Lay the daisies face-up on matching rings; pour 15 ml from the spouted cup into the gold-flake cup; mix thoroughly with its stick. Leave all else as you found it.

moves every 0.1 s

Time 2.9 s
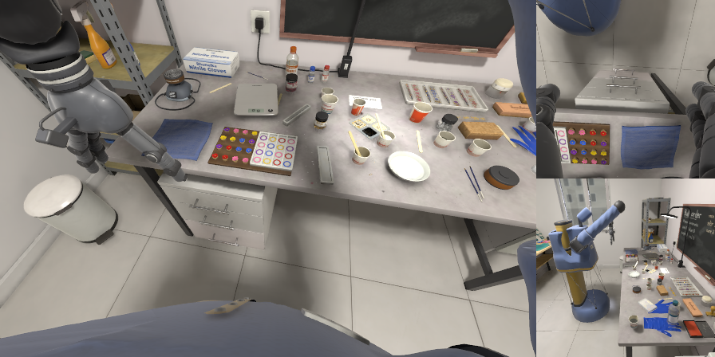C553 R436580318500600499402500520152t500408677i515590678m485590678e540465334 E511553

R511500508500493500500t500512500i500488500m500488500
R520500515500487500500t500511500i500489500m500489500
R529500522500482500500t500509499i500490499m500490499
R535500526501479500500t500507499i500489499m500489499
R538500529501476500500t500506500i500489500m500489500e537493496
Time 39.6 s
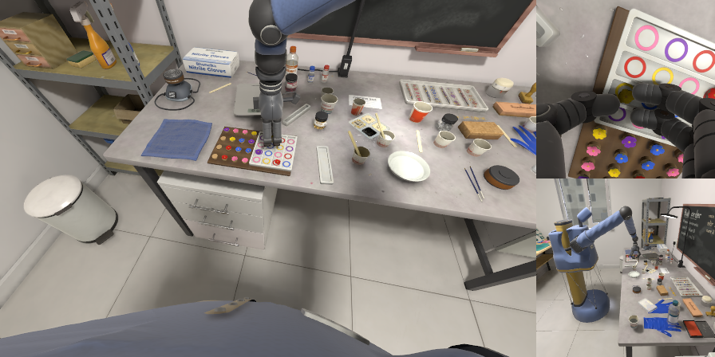C553 R504624386500600500509500400015t500481658i515518660m485518660e583477341 E511553

hold
hold
hold
hold
R499498499
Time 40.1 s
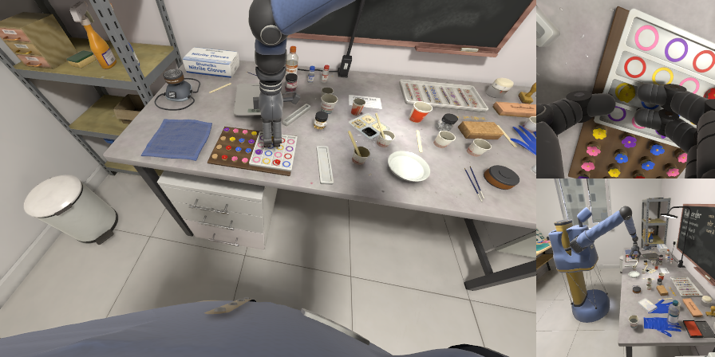C553 R504624386500600500509500400021t500477658i515521660m485521660e583477341 E511553

R499495499
R496492500
R491490502500501500500
R482490504
R471490507e476500504
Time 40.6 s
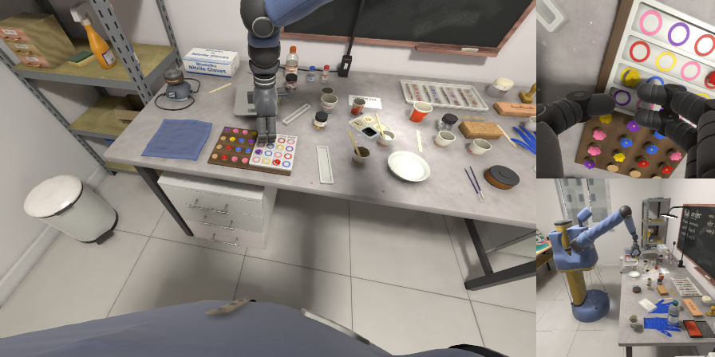C553 R498620387500600500508500400021t500477658i515521660m485521660e581475340 E511553

R462492510500501500500e467503507
R455495512e462507509
R453499512500501500500e459511510
R452502512500501500500e458514509
R456504511e461515508
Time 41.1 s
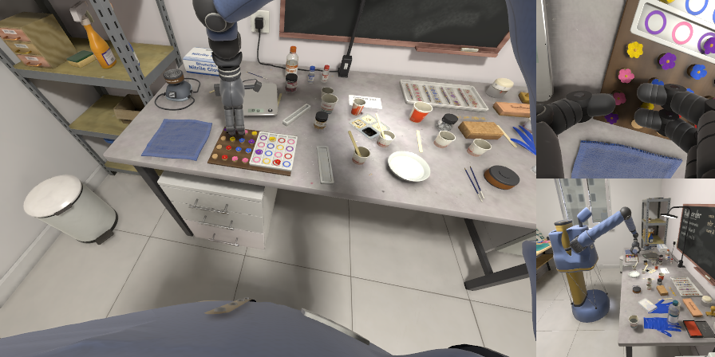C553 R474619394500600499506499400021t500477658i515521660m485521660e559479344 E511553

R463506510501501500500e467515507
R474508507e477515507
R485510503e487513506
R494509501e495509504
R498506500e499507503
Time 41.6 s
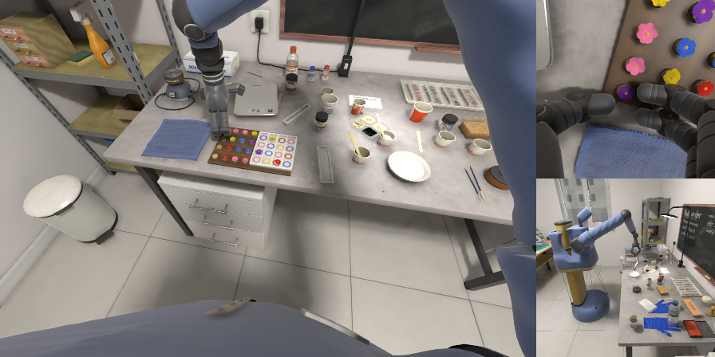C553 R464625397500600500505500400021t500477658i515521660m485521660e547485347 E511553

R500503499e501506503
R500501499e501503502
Re501502501
hold
hold
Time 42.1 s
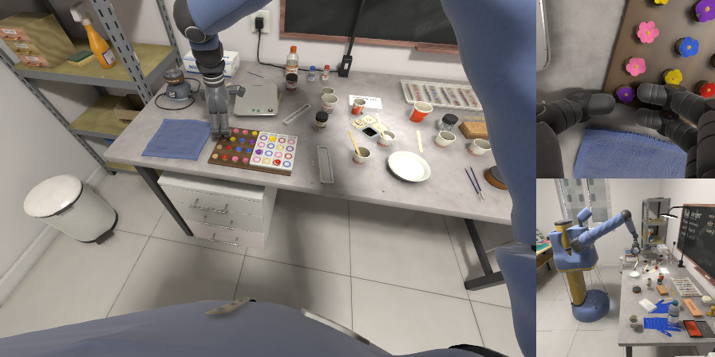C553 R464626397500600500505500400021t500477658i515521660m485521660e548486347 E511553

hold
hold
R500499499
R501499499
hold
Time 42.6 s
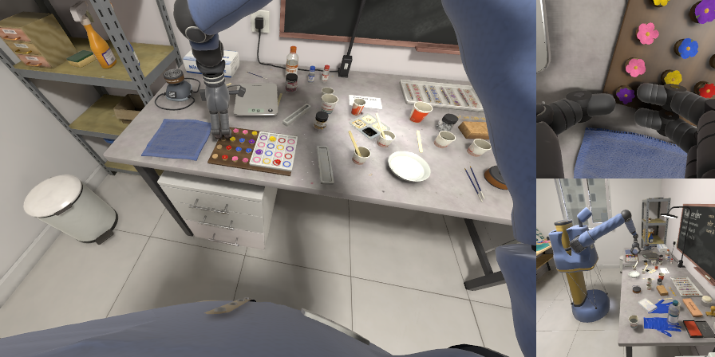C553 R464626397500600500505500400021t500477658i515521660m485521660e548486347 E511553

hold
hold
Rt500502500i500499500m500499500
R499499499t500506500i500495500m500495500
hold
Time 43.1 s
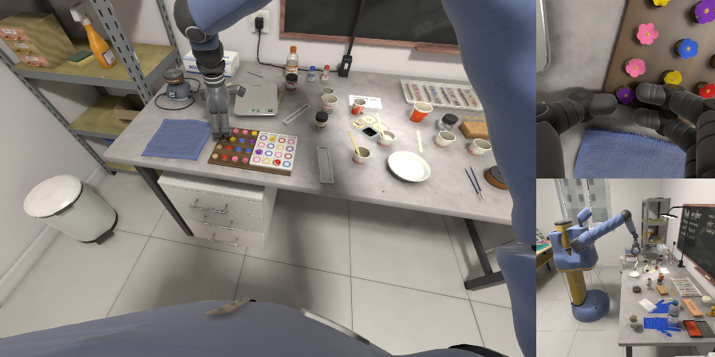C553 R464626397500600500505500400015t500481658i515519660m485519660e548486347 E511553

R499499499i500495500m500495500
Rt500499500i500499500m500499500
Rt500500499i500499499m500499499
Rt500501499i500498499m500499499
hold
